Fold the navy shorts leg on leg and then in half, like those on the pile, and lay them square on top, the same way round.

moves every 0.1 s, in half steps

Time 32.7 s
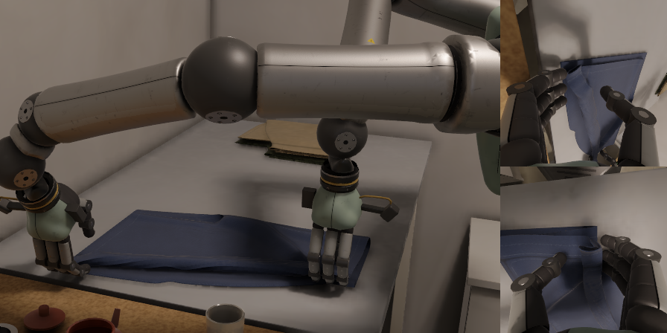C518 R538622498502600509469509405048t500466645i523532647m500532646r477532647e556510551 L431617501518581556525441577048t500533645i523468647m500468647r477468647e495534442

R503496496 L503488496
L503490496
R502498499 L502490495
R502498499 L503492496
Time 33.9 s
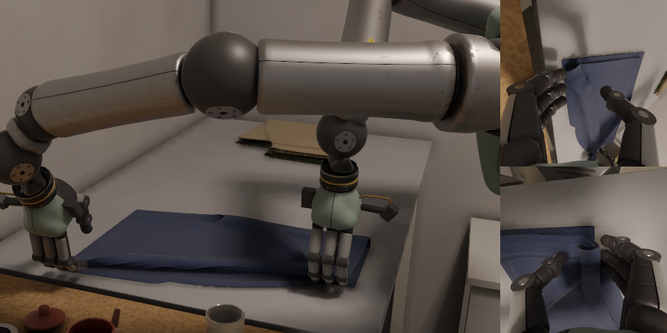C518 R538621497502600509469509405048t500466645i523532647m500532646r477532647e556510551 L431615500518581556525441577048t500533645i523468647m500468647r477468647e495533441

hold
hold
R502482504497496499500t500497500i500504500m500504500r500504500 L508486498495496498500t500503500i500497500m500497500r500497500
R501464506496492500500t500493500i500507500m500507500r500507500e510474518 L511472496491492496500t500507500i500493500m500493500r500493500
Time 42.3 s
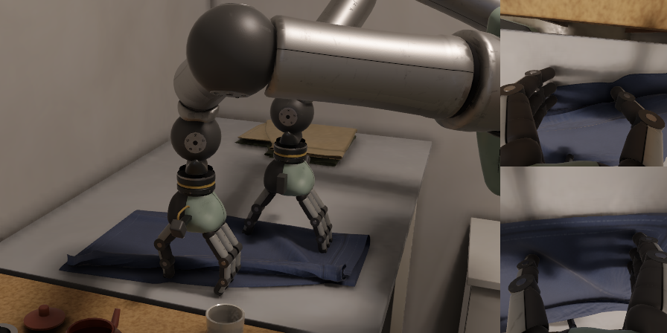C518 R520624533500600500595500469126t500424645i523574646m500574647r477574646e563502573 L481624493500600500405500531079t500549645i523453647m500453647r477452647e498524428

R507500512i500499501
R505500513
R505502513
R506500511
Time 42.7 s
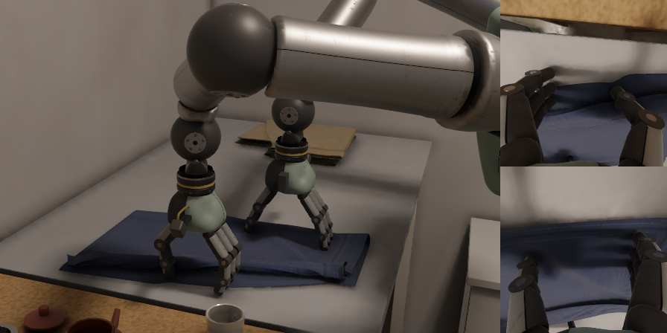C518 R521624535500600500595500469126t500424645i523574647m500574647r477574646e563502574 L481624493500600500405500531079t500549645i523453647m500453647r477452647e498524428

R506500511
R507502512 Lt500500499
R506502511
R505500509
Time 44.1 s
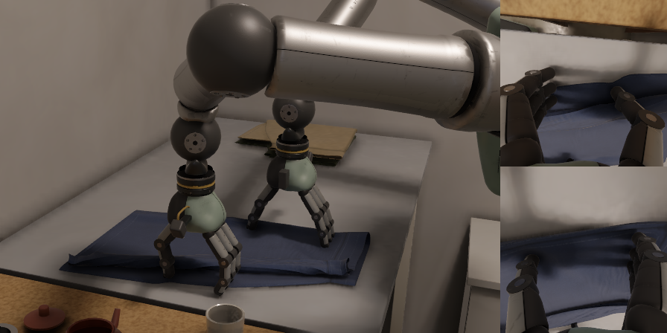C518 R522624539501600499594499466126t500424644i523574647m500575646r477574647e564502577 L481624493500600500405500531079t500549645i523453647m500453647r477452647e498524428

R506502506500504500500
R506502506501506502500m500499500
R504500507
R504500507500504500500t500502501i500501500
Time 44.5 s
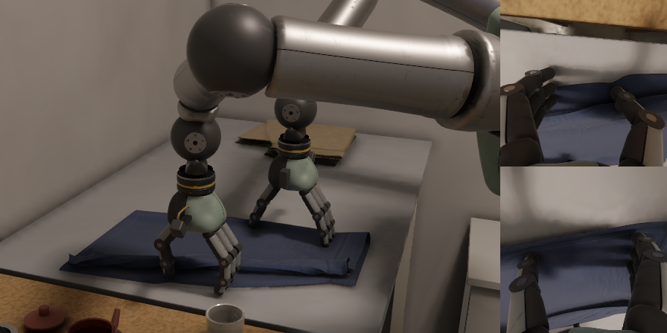C518 R522624540500600500593499463126t500424645i523573647m500574646r477574647e565502578 L481624493500600500405500531079t500549645i523453647m500453647r477452647e498524428

R504502507500506500500
R504502507500506500500
R505500509502504499500r500499500
R506500506502504499500
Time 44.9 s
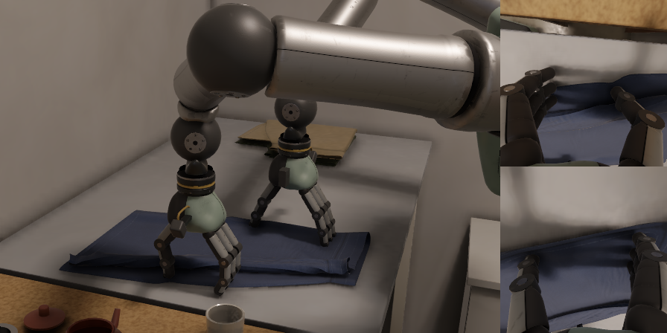C518 R523624541501600500592499460126t500424645i523574647m500574646r477574647e565502579 L481624493500600500405500531079t500549645i523453647m500453647r477452647e498524428

R505502504i500500499
hold
hold
hold
R503494501t500504500i500496500m500496500r500496500 L501492502t500497500i500503500m500503500r500503500
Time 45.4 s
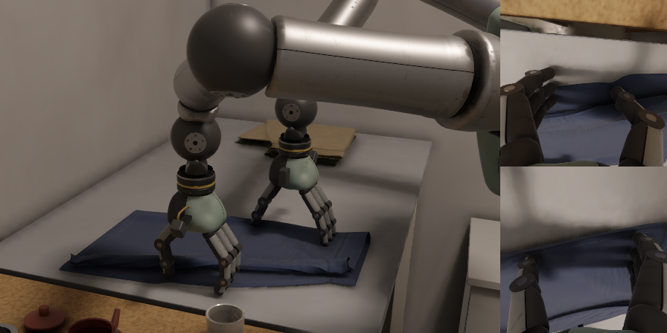C518 R523624541501600500591500459126t500424645i523574646m500574646r477574646e565502579 L481624493500600500405500531079t500549645i523453647m500453647r477452647e498524428

R504486503t500507500i500492500m500493500r500493500e504502511 L501482502498498501500t500494500i500506500m500506500r500507500
R504480503t500509499i500490500m500490500r500491500e505504518 L503474501t500490500i500510500m500509500r500510500
R504476503498498501500t500510499i500490500m500490500r500490500e507500517 L504470503t500491500i500505500m500505500r500505500
R501476502t500509499i500490500m500490500r500490500e508494510 L502474504499498503500t500496500i500505500m500505500r500505500
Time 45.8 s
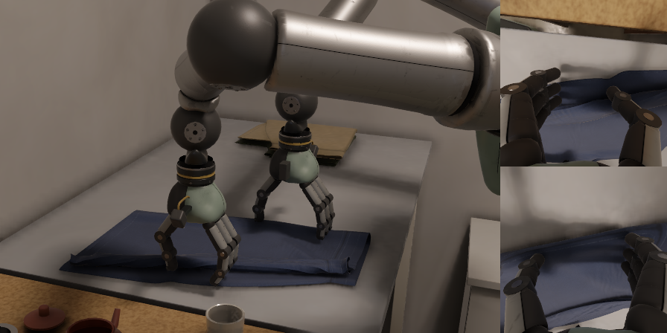C518 R523621542500600500592499460111t500434645i523563646m500563647r477563647e566501582 L481620493500600500405500530064t500542645i523460647m500460647r477460647e498521428

R502478504t500508500i500490500m500490500r500489500 L502480504t500501500i500501500m500500499r500501500
R500480504t500507500i500489500m500489500r500489500 L503484510500496500500t500490498i500506499m500506499r500506499
R498482508500498500500t500507500i500489500m500489500r500489500 L505486518500494500500t500499500i500501500m500501500r500501500e498486522
R495486512t500507500i500489500m500489500r500489500 L508488527500492500500t500496500i500503500m500503500r500503500e499476535
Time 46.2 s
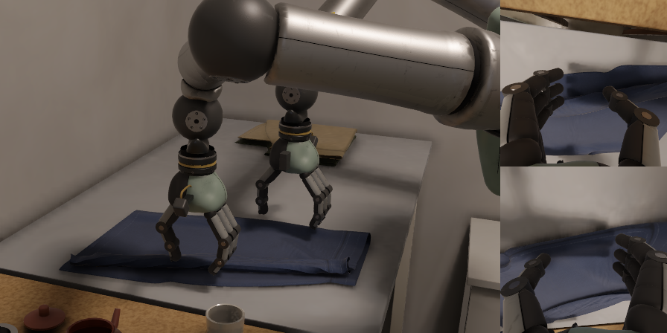C518 R522616543500600500592499461090t500443645i523550646m500550647r477550647e568499583 L481616495499600500404500527055t500537644i523464646m500464646r477464646e498519429

R493488517500496500500t500508500i500489500m500489500r500489500 L512490534500492500500t500501500i500499500m500500501r500499500e498482538
R489488522t500509500i500494500m500490500r500490500 L513492541500492500500t500501500e496494539
R484488525500498500500t500510500i500495500m500495500r500495500 L512494543500492500500r500499500e495498546
R481492528500498500500t500510500i500495500m500496500r500496500 L513494545500492500500
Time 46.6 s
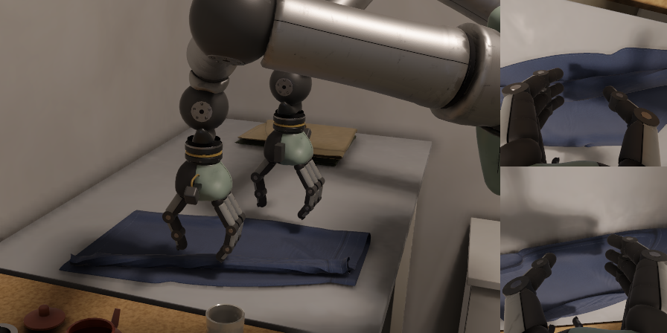C518 R520614547501600500593499463069t500452645i523540646m500539647r477539647e569498584 L483615504500600499402500521056t500538645i523463646m500463647r477463646e498516437

R478494530500496500500t500510500 L513496545500492500500
R477494529t500503500m500496500r500496500e499514510 L512498543500492500500
R478494526500496500500t500515498i500490499m500490499r500490499e496522514 L512500543500490500500
R480496522t500502500i500499500m500499500r500500499 L512502543501490502500
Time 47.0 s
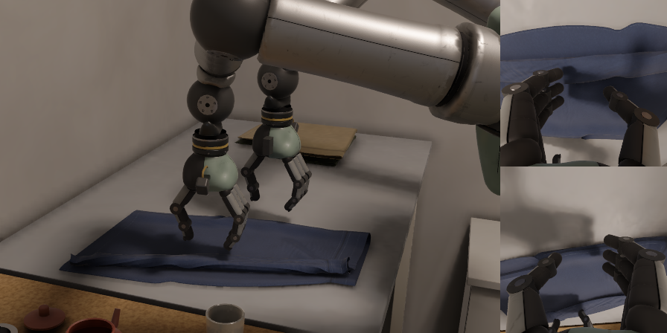C518 R514613553501600499594499465055t500461645i523535646m500534646r477534647e569500586 L485615513500600499401500514057t500538645i523463646m500463647r477463646e497517447

R480498518501498502500t500501500m500502500r500503500 L513504541501490502500
R481500515501498502500 L512506534500490500500
R480498513500498500500e491518500 L509506529500492500500
R479498511500498500500e492520502 L508508519500494500500
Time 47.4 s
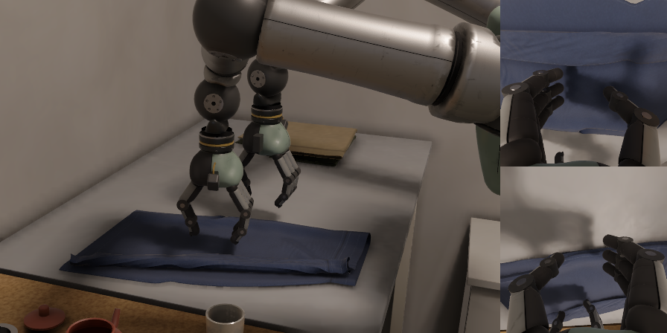C518 R509613557501600500594499467055t500462645i523535646m500535646r477536646e568502586 L487616521500600499400500507057t500538645i523463646m500463647r477463646e497518454

R481498511500498500500i500501500m500501500e491520500 L507512512500496500500
R481500508500498500500 L505516509
R483498507501498502500 L503520505
R485498506 L503522501
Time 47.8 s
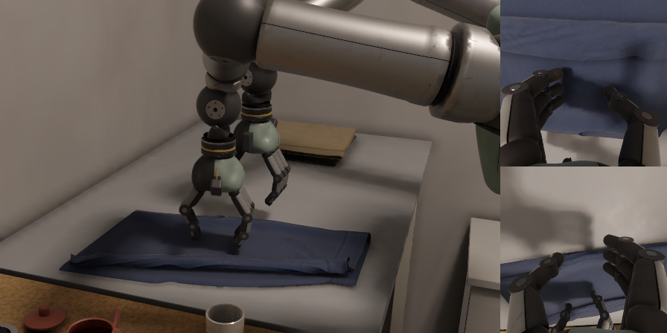C518 R505613559500600500595499468056t500462645i523536646m500536646r477536647e566505585 L488620523500600499400500506057t500538645i523463646m500463647r477463646e497521457

R489498506500498500500 L504520498
R495498503 L503510501
L503502501
hold
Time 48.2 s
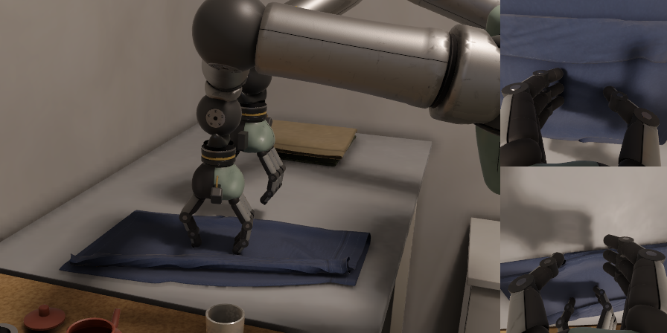C518 R503613559501600500595499469056t500462645i523536646m500536646r477536647e566505584 L488623523500600499400500506057t500538645i523463646m500463647r477463646e497522457

hold
L501498493
L499498485
L496498480
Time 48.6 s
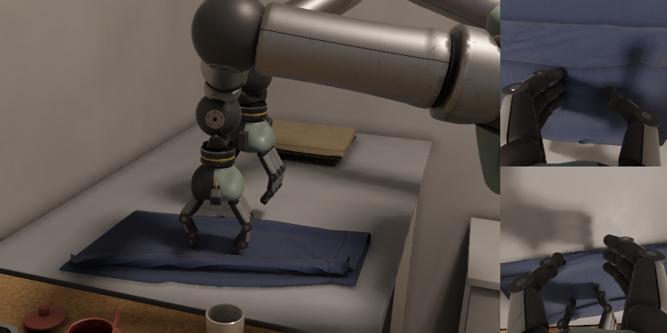C518 R503613560501600500595499469056t500462645i523536646m500536646r477536647e566505584 L487623521500600499400500506057t500538645i523463646m500463647r477463646e497522456

L495498478501502502500
L493498474501504502500
L492498473500504500500
L493498470
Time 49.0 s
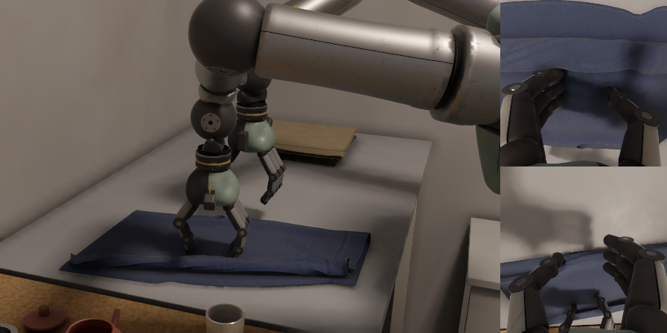C518 R503613559501600500595499469056t500462645i523536646m500536646r477536647e566505584 L485623516500600500400500508057t500538645i523463646m500463647r477463646e496522450

L492498468500502500500
L492498468500504500500
L492498468
L492498468500502500500
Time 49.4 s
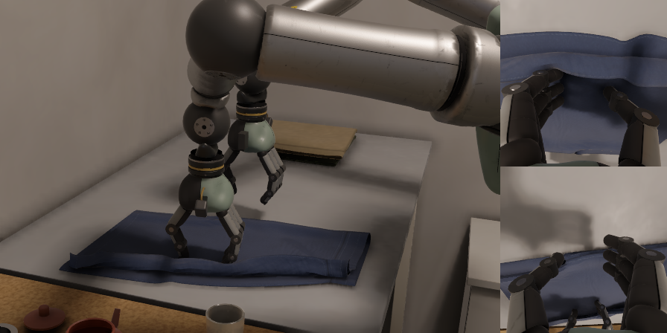C518 R503613559501600500595499469056t500462645i523536646m500536646r477536647e566505584 L483623509500600500400500510057t500538645i523463646m500463647r477463646e496522444

L492498468500504500500
L493498470e502496478
L494498472500502500500e503494480
L496498475500502500500
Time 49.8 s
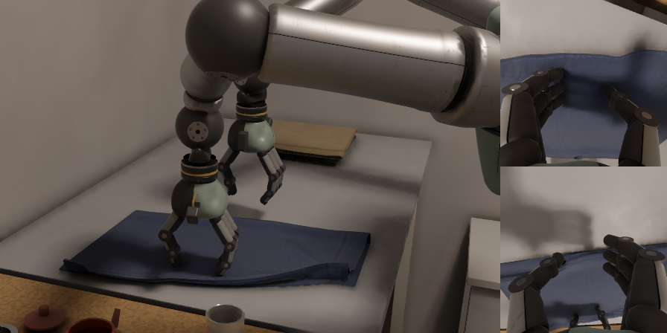C518 R503613559501600500595499469056t500462645i523536646m500536646r477536647e566505584 L481623502500600500401500512057t500538645i523463646m500463647r477463646e497521437

L496498477500504500500
L496498480
R503500501 L498498483i500501500
L500498491
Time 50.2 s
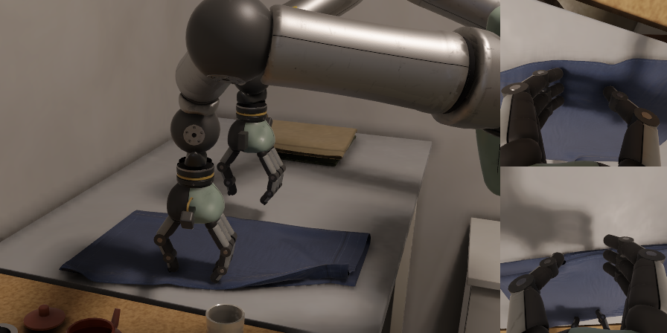C518 R503613559501600500595499469056t500462645i523536646m500536646r477536647e566505584 L480623498500600500401500513057t500538645i523463646m500463647r477463646e497521433

hold
hold
hold
R498498492 L504494503500502500500
R495500482 L505492504500506500500
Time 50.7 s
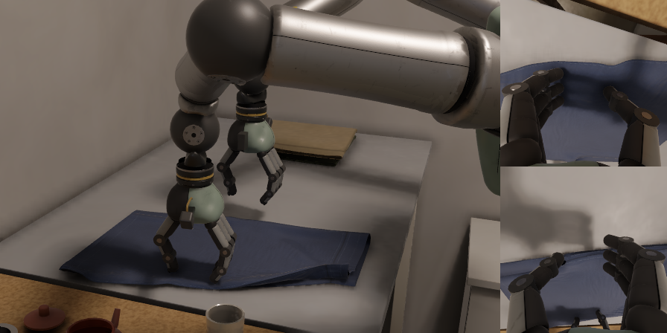C518 R502613559501600500595499469056t500462645i523536646m500536646r477536647e565505584 L480622498500600500401500514057t500538645i523464646m500463647r477463646e497521433

R491502475 L506492506500508500500
R489504472 L506492506500508500500
R489506467 L507494508500510500500
R488510466 L508496510500512500500
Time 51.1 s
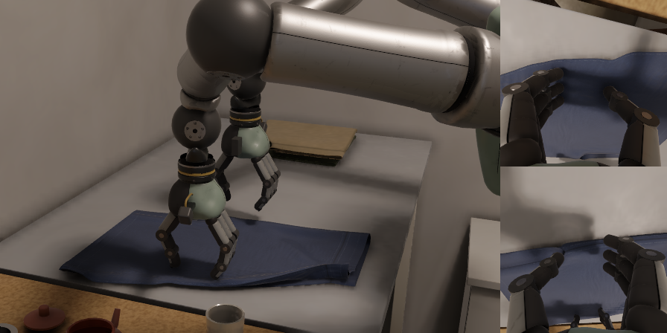C518 R500614553501600500595499469056t500462645i523536646m500536646r477536647e562507579 L481621499500600500402500521057t500538645i523464646m500463647r477463646e497520434

R487514464 L508496511499512498500
R488516466 L508496511499510498500
R491518475 L508498510500510500500
R497522486 L507500505500508500500
